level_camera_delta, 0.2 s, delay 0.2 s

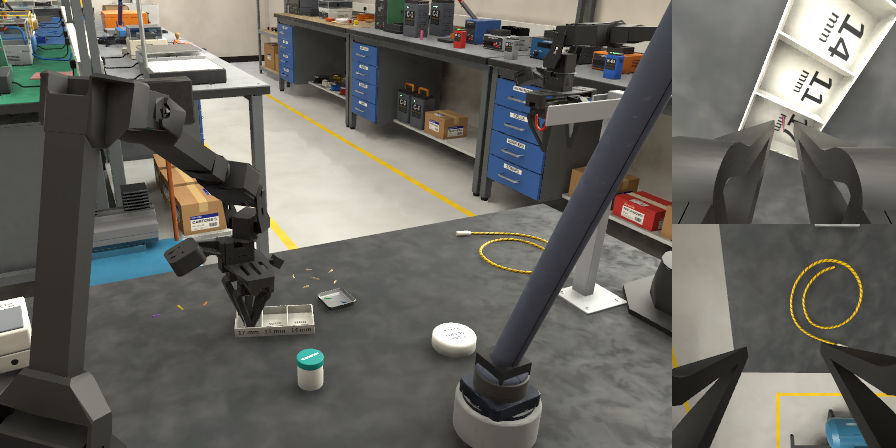R 433 315 1134, 1 100 -4, -88 -1 -47, 66. L -135 498 782, -2 100 -6, 47 -4 -88, 17. Camera 513, 0 40 92, 100 -1 0

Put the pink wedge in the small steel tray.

R500500500 L509499499508502504499
